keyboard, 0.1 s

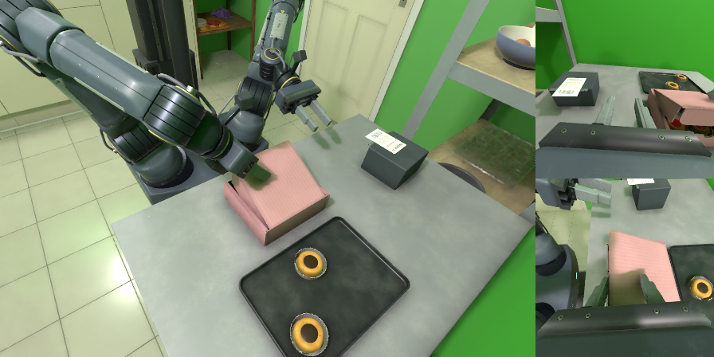R 3 416 429, 55 76 34, 60 -7 -80, 55. L 159 403 583, 56 28 -78, -81 1 -58, 35. Base. Camera 524, 5 72 69, 100 -7 0

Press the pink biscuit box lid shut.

R> a1 f5 w1 k1 l1 x1
